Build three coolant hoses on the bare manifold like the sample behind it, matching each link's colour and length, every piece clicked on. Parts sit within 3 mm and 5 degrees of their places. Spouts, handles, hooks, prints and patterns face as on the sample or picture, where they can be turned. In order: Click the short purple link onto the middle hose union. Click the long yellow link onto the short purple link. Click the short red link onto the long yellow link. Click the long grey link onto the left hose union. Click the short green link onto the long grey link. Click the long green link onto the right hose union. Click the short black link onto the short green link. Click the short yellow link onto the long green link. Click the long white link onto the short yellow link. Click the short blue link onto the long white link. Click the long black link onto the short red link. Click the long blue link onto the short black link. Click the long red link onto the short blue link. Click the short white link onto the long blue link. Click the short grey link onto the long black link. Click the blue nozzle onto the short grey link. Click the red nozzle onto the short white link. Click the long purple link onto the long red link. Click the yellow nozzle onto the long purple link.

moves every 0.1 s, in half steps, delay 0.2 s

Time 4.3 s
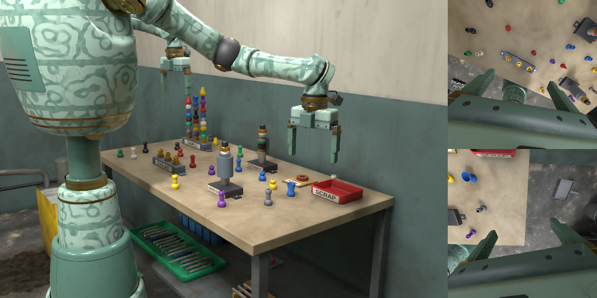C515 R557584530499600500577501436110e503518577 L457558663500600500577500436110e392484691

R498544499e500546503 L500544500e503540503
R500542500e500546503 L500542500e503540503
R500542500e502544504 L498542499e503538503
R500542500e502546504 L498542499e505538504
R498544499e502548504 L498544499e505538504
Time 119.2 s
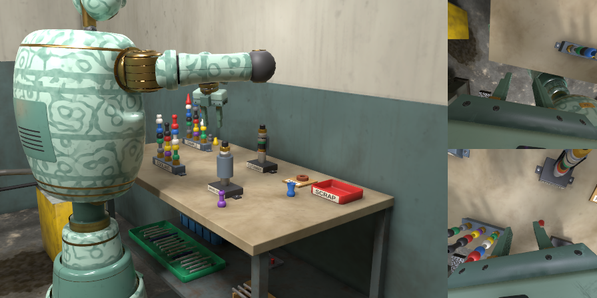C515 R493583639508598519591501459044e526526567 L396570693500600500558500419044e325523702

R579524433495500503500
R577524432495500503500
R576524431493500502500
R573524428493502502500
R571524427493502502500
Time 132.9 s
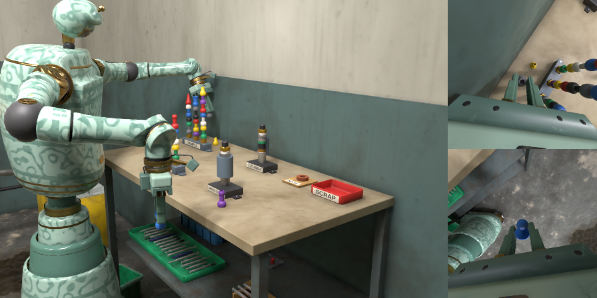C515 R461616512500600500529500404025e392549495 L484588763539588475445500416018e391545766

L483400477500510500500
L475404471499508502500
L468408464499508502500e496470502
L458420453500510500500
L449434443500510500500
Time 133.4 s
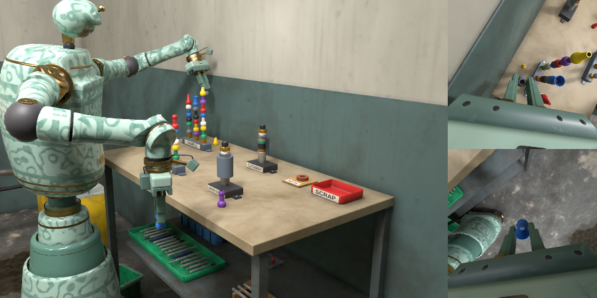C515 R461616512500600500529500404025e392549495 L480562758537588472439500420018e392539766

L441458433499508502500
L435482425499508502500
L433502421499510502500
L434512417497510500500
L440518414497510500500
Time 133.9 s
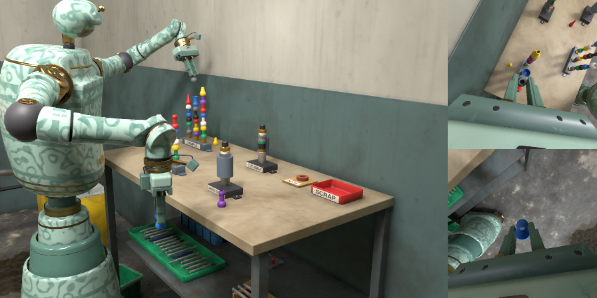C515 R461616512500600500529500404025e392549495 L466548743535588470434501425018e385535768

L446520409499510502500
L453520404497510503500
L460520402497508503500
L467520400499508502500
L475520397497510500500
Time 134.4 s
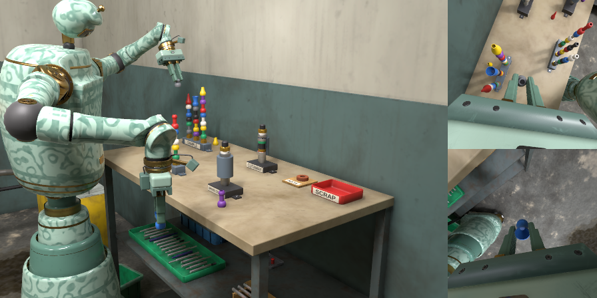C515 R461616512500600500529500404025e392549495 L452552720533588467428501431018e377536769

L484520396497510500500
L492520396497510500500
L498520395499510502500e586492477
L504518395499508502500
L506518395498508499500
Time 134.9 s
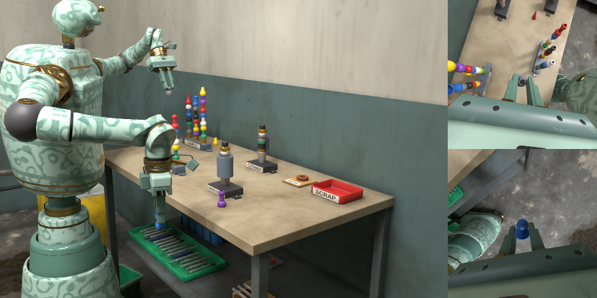C515 R461616512500600500529500404025e392549495 L446557695530588464423500436018e389536767

L506522395498508499500
L507526397498510499500
L507530403497510500500
L505534417497508500500
L503538439497506500500
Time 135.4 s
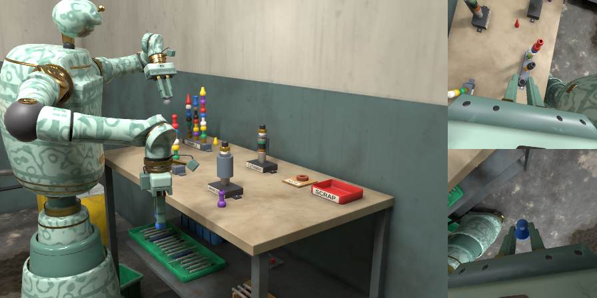C515 R461616512500600500529500404025e392549495 L448562668527589462418500442018e414534755

L502532464498506499500
L500518484
hold
hold
hold
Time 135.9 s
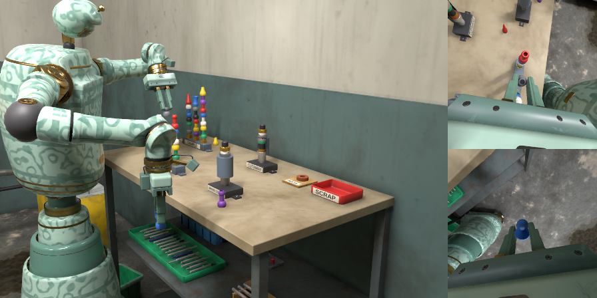C515 R461616512500600500529500404025e392549495 L449570654525588460415500447018e425538746

L500514500502500501500
L501530498503500503500
L500534497
L498530499
L498524499
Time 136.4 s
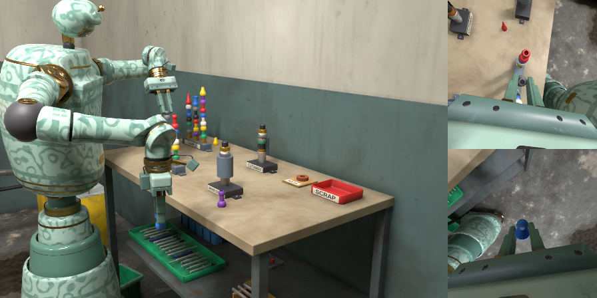C515 R461616512500600500529500404025e392549495 L449574654524589461415500447018e426539746

L500520500
L500512500
hold
hold
hold
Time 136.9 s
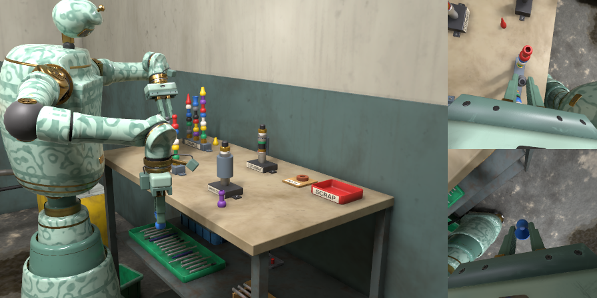C515 R461615512500600500529500404025e392549495 L449578654524589461415500447018e425543746

L500512500502500504500
L500518500
L500520500
L500518500
L500512500
L500506500502500501500
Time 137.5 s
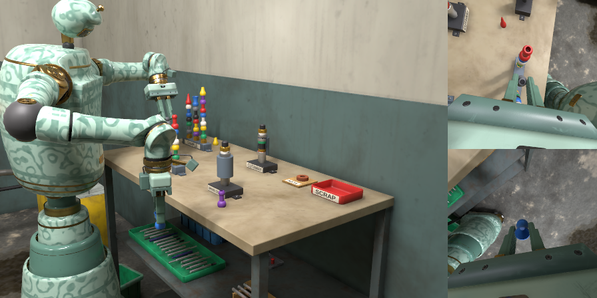C515 R461615511500600500529500404025e392549495 L449579654524589461415499447018e425543746

hold
hold
L500506500502500501526
hold
L500504500
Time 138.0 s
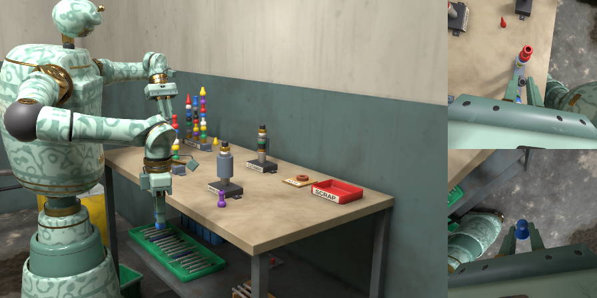C515 R461616512500600500529500404025e392549495 L449579654523589461415499447018e426543746

hold
R497498503 L497494500
R493492520 L499482502
R486482541 L499468507
R482472564 L499456520503500500500
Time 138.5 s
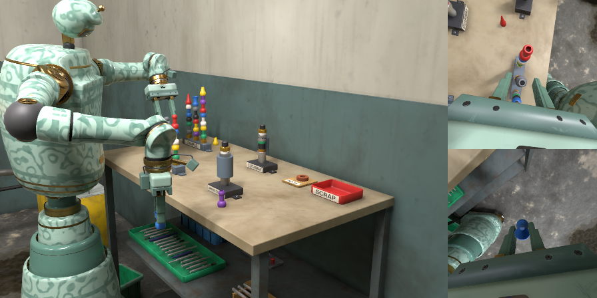C515 R461615512500600500529500404025e392549495 L449579654523589462415499447044e426543745

R476468580 L498452533504500501500
R474464591 L497462550503500503500
R473462596 L495476564503500503500
R473460598 L494488577506500502500
R472460600 L495496580506500502500
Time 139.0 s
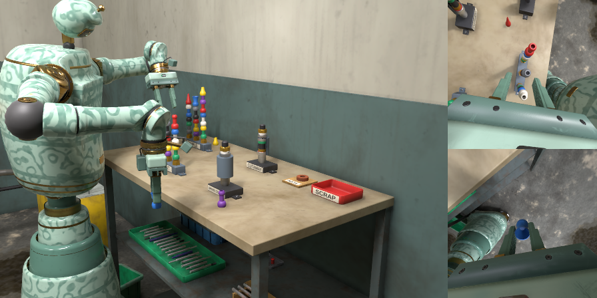C515 R456608531501600500529499404025e392548495 L448569662522590463415499447044e422536749

R473460598 L495500583505500504500
R473460598500498503500 L495500583505500504500
R478460600 L495498580
R480460599 L496498578504500501500
R483460599500500500500 L496500575506500502500
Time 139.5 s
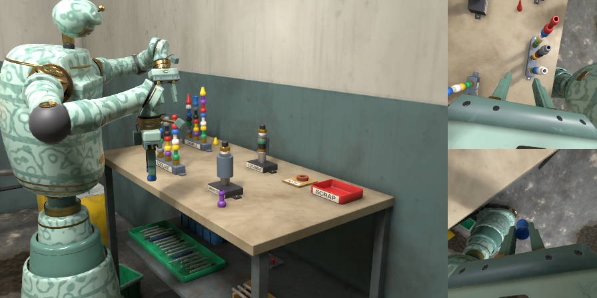C515 R449597557500600500530500405025e403551499 L447568683520592467415499447044e404537761

R483460599 L494500569
R486460599 L496500557503500503500
R488460600 L496498547504500501500
R492460601 L498500527
R495460601500500500500e575464591
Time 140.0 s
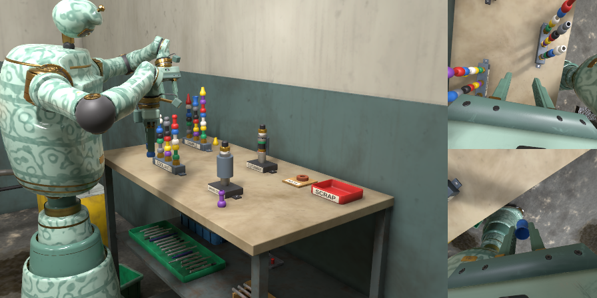C515 R445587582500600500530500405025e425548512 L446568701518594470415499447044e389537767

R498460601e567466594
R499460599e555464598
R502460599e544458599 L500498500
R503460600e536462599
R507462602e527464600
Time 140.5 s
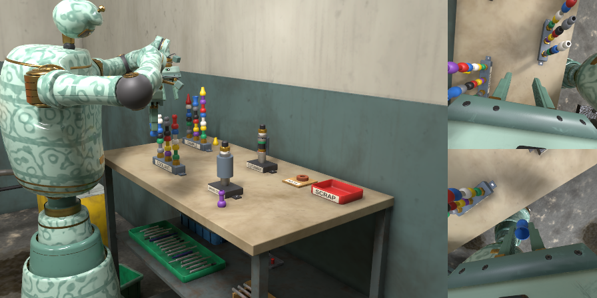C515 R444577609500600499530499405025e444538536 L446568703518594471415500447044e387537767

R507462602e519466601
R509464603501502498500e512468600
R509466603e505472602
R507470602e499480597
R509476597
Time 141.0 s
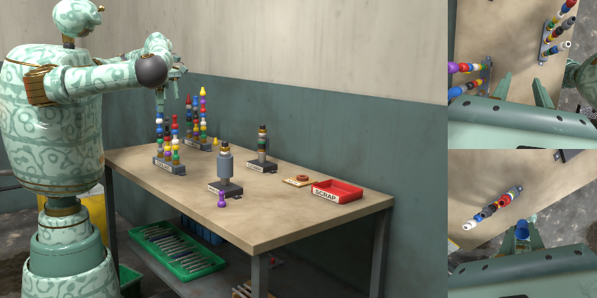C515 R446567635500600499529499404025e451528563 L446568703518594471415500447044e387537767

R507492580
R506506558
R504510530
hold
hold
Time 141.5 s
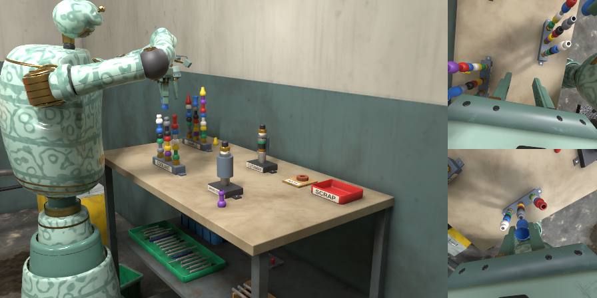C515 R447565656500600499529499404025e449524585 L446568703518594471415500447044e387538767

hold
R501516498
R503532497503500500500
R503536497e507540495
R500530497
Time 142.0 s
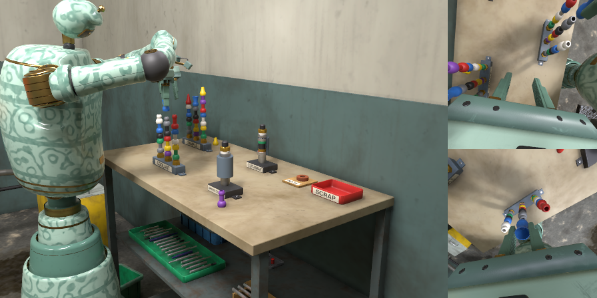C515 R447567656500600500529500404025e449526585 L446568703518594471415500447044e387537767

R498524499
R498522499
hold
hold
hold
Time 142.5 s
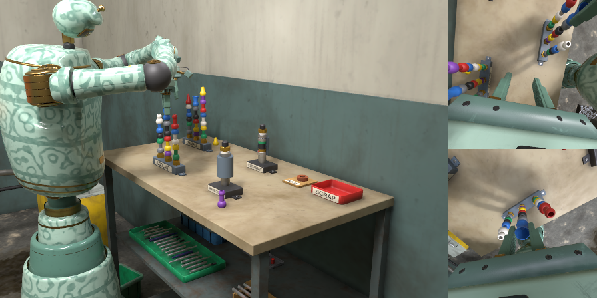C515 R448574656500600501529501404025e450533584 L446568703518594471415500447044e387537767

R500510500499500502500
R501518498
R501520498
R501518498
R501512498
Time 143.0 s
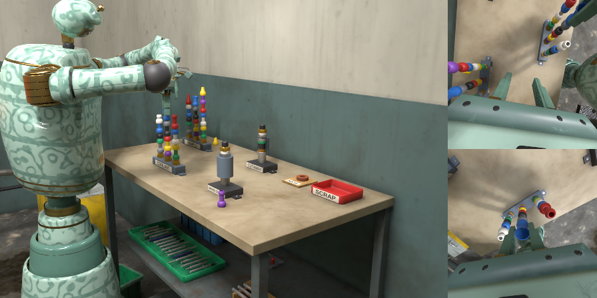C515 R448574656500600501529501404025e450534584 L446568703518594471415500447044e387537767

R501508498
R501506498
hold
hold
R500504497498500499509
hold
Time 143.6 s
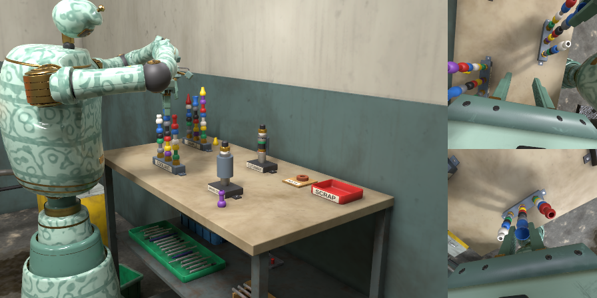C515 R448574656499600501529501404025e450534584 L446568703518594471415500447044e387537767

R500502500500500500509
R500498500500500500509
R500492500
R498484499
R498484499501500498509
R498486499501500498509
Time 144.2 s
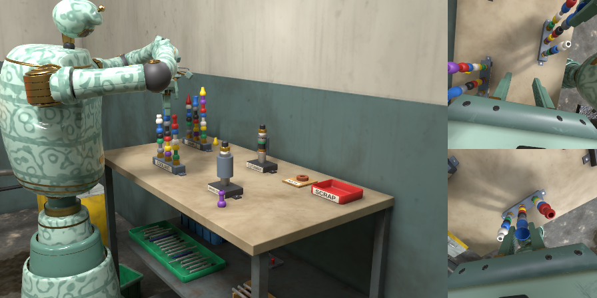C515 R448574656499600500529501404027e450533584 L446568703518594471415500447044e387537767

hold
hold
R500498500500500500517
hold
hold
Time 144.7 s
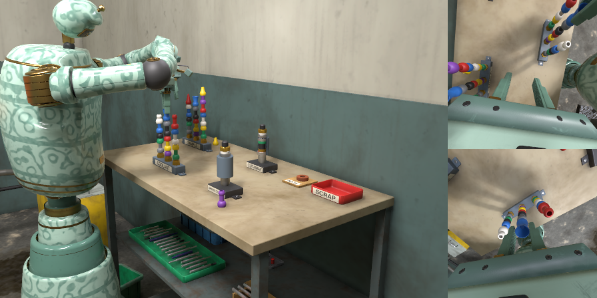C515 R448573656500600501529501404027e450532584 L446568703518594471415500447044e387537767

R501486493 L508504491
R503468484 L524510478
R511464457e503480463 L540518463
R519476426e506494434 L552524452
R524496405e506506410 L561526444
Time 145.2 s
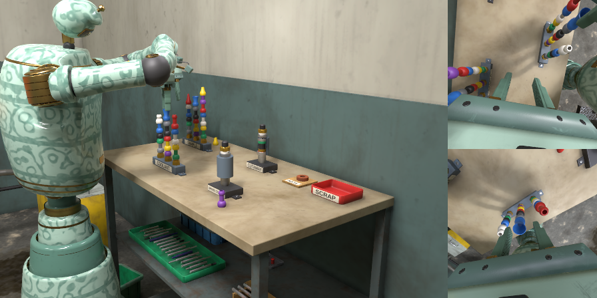C515 R449568653500600501529501404045e450529583 L450569700518594471415500447044e390538767

R526514396499500502500e503518402 L565528440
R526524396e497528400 L566530438
R528530397e491538403 L566530438
R531532397 L566530436
R535534398499500502500 L563532433
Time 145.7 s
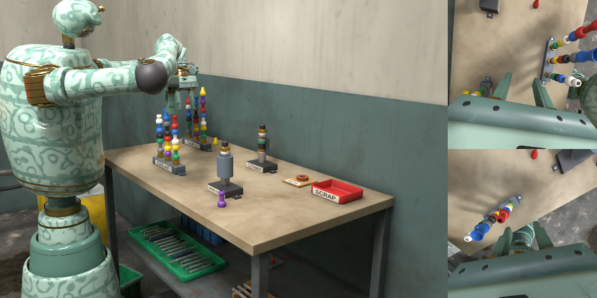C515 R455570629500600501530501404045e451532561 L466577686518594471415500447044e410541758

R538534401 L559530429
R543534405e469542423 L556530426
R546534407e468544436 L553530424
R551534410e469542444 L549532421
R557534412e470540453 L545532420
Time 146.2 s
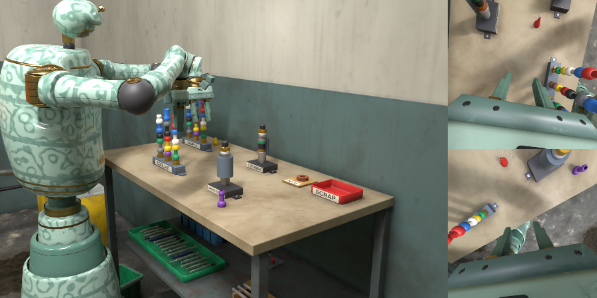C515 R465579603500600501530501404045e445542538 L481585667517594471415500447044e428546743

R560532415e473536464 L541530419
R562532419e477536475 L536530415
R566534420 L533530412
R567540423 L532532414
R567544426 L531534415
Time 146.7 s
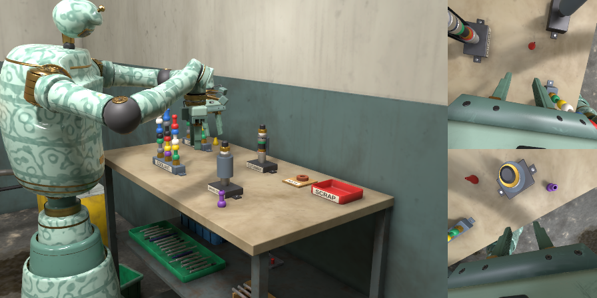C515 R481587580499600500529500404045e438552527 L492594646517594471415500447044e440551723

R562552432 L530538420
R554562441500498497500 L527540426
R539566457 L521542442
R522560477500500497500 L514540459
R511540494e495530512 L507528480
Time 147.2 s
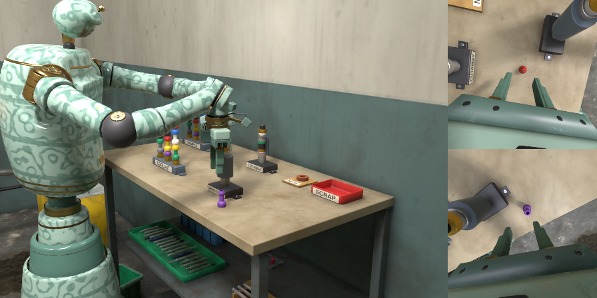C515 R497601562499600500530500405045e435562527 L500604625517594471415500447044e446555700

R504516501 L501512493
L498502499
R499498502
hold
hold
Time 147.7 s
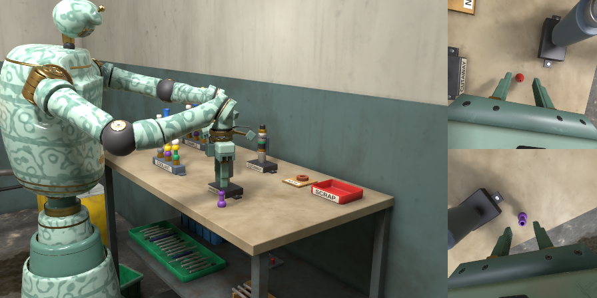C515 R499608560500600500530500405045e434567530 L501609621518594471415500447044e446558693

hold
hold
R497498500
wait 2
R499500502
L500504500
L499522502
L499538502
L500546503
